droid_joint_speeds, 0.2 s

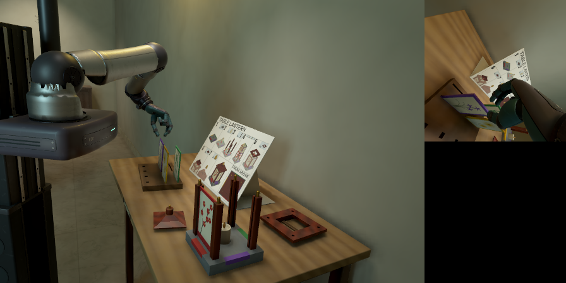R joints -66 80 58 65 81 -101 -88, 173 549 987, 22 -47 -85, 92 40 2, 19, tips 15 30 125, 24 64 125, 6 64 125, -10 41 66, -21 39 59. Torso joints 832. Base. Camera 507 -671 1294, -8 96 -26, 99 10 7

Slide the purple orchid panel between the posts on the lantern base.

[-0.01, 0.00, 0.00, -0.01, 0.00, 0.00, 0.00, 0.80, 0.000, 0.000, 0.000, 0.000, 0.000, 0.000, 0.000, 0.000, 0.000, 0.000, 0.000, 0.000, 0.000, 0.000, 0.000, 0.000, 0.000, 0.000, 0.00]
